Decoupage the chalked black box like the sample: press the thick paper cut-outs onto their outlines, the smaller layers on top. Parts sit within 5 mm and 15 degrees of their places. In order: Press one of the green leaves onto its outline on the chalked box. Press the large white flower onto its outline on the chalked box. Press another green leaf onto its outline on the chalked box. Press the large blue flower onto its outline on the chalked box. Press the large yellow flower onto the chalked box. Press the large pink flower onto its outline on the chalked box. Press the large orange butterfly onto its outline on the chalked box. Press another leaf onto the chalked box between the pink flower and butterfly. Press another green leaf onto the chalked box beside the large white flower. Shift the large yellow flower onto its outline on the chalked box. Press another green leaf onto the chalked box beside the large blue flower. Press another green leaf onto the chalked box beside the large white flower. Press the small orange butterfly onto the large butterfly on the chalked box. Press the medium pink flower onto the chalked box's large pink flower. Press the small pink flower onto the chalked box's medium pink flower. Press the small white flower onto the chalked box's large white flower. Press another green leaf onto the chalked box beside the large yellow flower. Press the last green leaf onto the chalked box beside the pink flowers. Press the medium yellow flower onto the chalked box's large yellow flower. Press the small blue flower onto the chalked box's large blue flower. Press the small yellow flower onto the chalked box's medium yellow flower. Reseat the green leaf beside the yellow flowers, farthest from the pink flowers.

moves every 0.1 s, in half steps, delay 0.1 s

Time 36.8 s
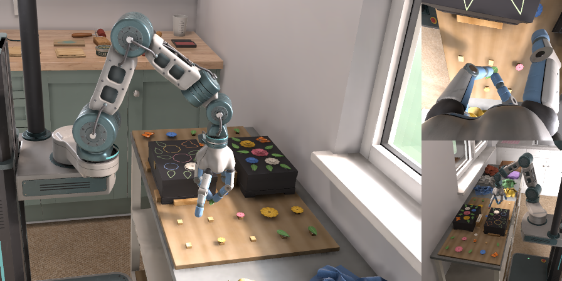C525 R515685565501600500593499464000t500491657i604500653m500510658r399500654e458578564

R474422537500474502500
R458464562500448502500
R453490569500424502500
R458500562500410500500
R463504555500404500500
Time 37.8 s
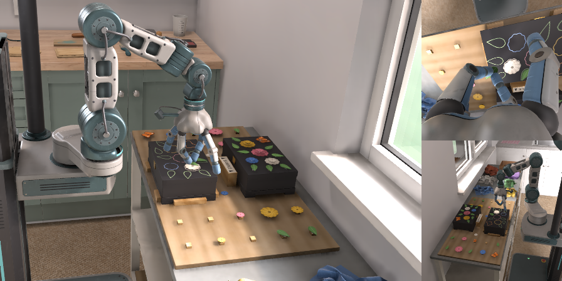C525 R498672590500600500557500582000t500491657i597500655m500510658r402500655e438574565

R472502541500406500500
R472502541500404500500
R470502541500404500500
R470502541500404500500
R472502541500404500500
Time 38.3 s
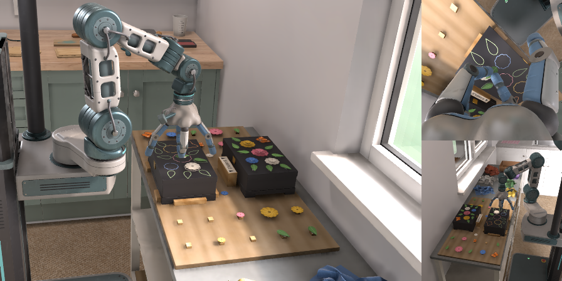C525 R490673601501600500472500596000t500491657i597500655m500510658r402500655e437574565

R470502541500404500500
R469504544500404500500
R468504548500406500500
R466504552500406500500
R462506553500406500500
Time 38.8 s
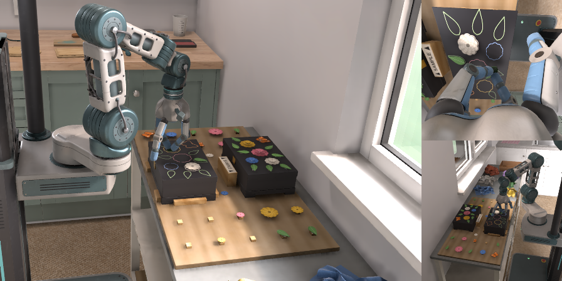C525 R482674613501600500408500539000t500491657i597500655m500510658r402500655e439575565

R462510553500416500500
R466512550500432500500
R472512541500456500500e513498526
R479512530500480502500
R484510515500494502500
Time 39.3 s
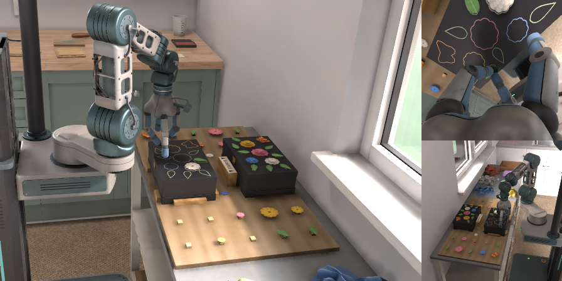C525 R473677626501600500402501478000t500491657i597500655m500510658r402500655e444574570

R495508509
hold
hold
hold
hold
R502514500500498500500
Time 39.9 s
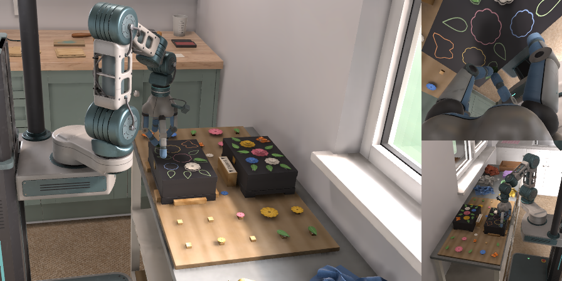C525 R472678628500600500403500477000t500491657i597500655m500510658r402500655e445574573

R502526500500496500500
R500526500
R500518500
R500510500
hold
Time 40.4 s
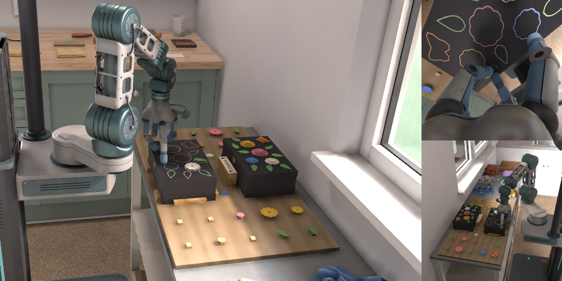C525 R472683628500600500403500475000t500491657i597500655m500510657r402500655e447574576

hold
Rt500505498m500492496
Rt500504498i503500499m500494496r497500499
Rt500503499i507500497m500495498r494500497
Rt500502499i508500496m500496498r492500496
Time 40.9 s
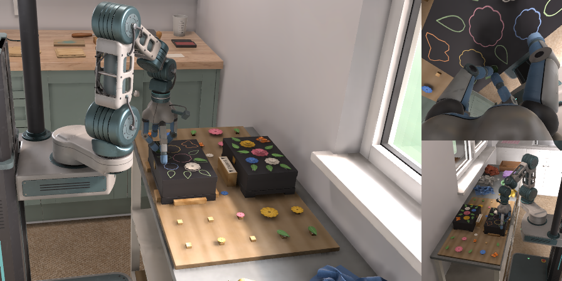C525 R472683628500600500403500475000t500491657i599500655m500511657r401500655e447574576

Rt500500499i510500494m500498498r490500494
Rt500496500i514500491m500502500r487500492
Rt500494500i514500490m500505500r486500490
Rt500493501i512500492r488500492
Rt500493502i509500493m500506502r491500493
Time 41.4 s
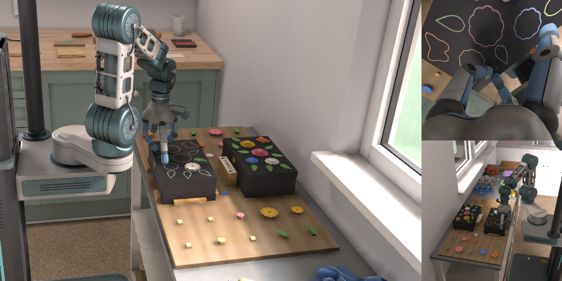C525 R472683628500600500403500475004t500488656i616500645m500511656r385500645e447574576

Rt500493501i506500495m500509502r493500495
Rt500497500m500510502
Ri502500498m500511503r498500498
Rm500504501
Rt500497500m500503500
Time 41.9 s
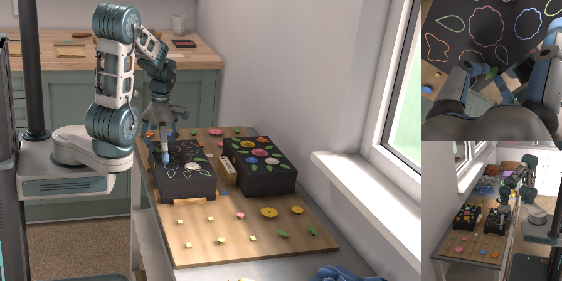C525 R472683628500600500403500475021t500481657i624500638m500521658r377500639e447574576

hold
hold
Rm500500499
R500498500m500499500
R502492500
R504488501502500498500
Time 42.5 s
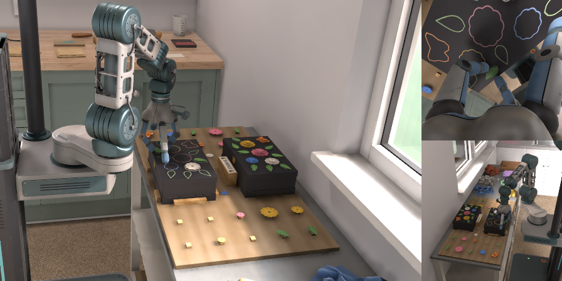C525 R472683628500600500403500475025t500478657i624500638m500522657r376500639e447574576

R511488504
R519490507501500496500
R521498507
R515506506499500496500
R509510505
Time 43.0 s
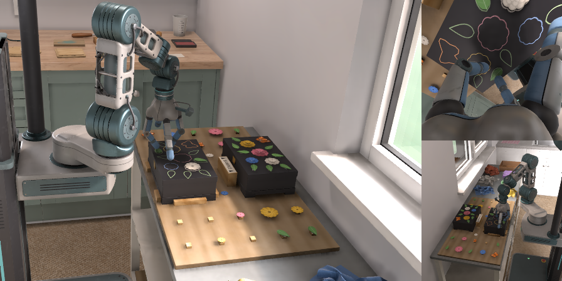C525 R476681629503600501403503475025t500478658i624500638m500522658r376500639e447574575

R502512502
R500508500502500500500
hold
hold
R501488504
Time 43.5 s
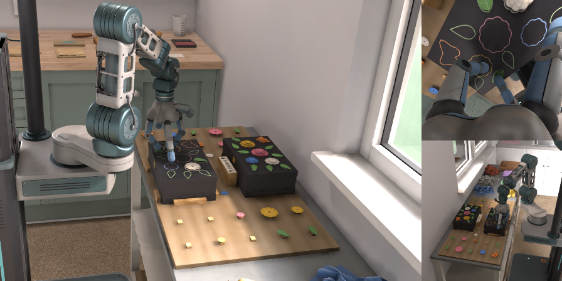C525 R476682629503600501403503475023t500478658i624500638m500521657r376500639e448574577

R503474516500502500500t500494500m500508501
R502474546500506500500t500490500m500511500
R501482581500510500500m500509500
R502490609500516500500
R501492624500520502500t500499500
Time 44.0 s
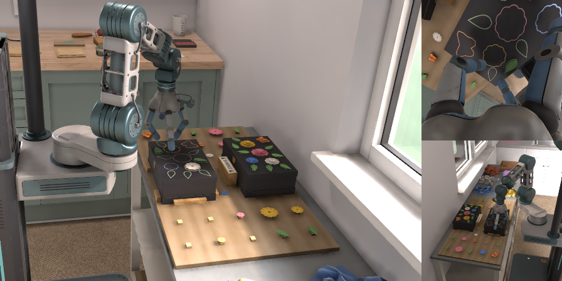C525 R477677642503600501402503481042t500469658i624500638m500530658r376500639e450575582

R501496628500522502500e532520604
R501500628500524502500e528526607
R501508626500524502500e527530609
R503518625502524502500e524532607
R503530623502524502500e523540610
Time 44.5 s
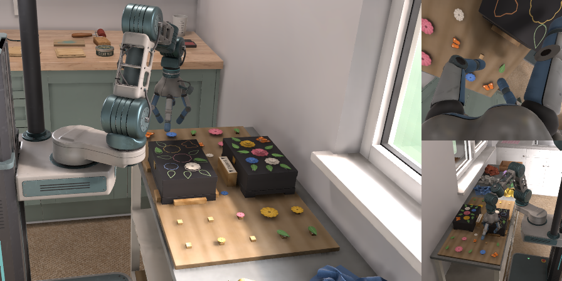C525 R477678676501600500400501502044t500469657i624500638m500531658r376500639e459580610

R502536617502520500500e516544607
R502546597502516500500
R500550575502512500500
R501544544
R502534522502502500500
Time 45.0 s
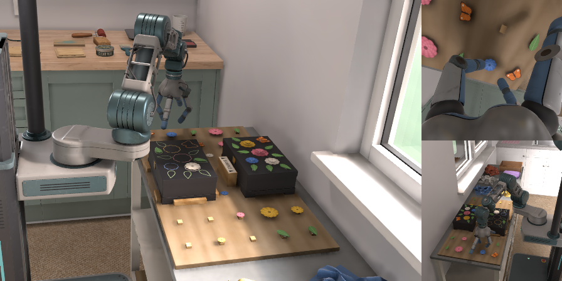C525 R477689702500600499402500518044t500469657i624500638m500531658r376500639e463591637

R501522508
R502512502
R500506498
R500502498
hold
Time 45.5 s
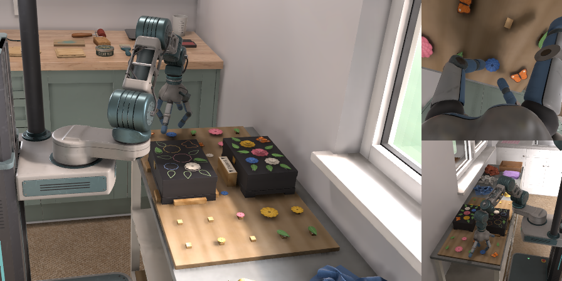C525 R478693704500600500402500519044t500469657i624500638m500531658r376500639e464594641

hold
R500524498500502500500
R497546496500504502500
R498546498500504502500
R500530500
R500514500
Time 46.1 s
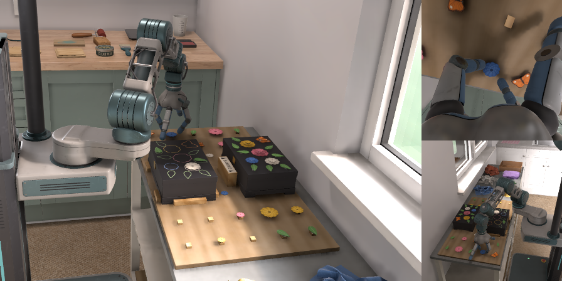C525 R477700703499600500402500521044t500469657i624500638m500531658r376500638e465597643

hold
hold
Rt500505500m500495500
hold
Rt500505500m500495500
Rt500505500m500495500
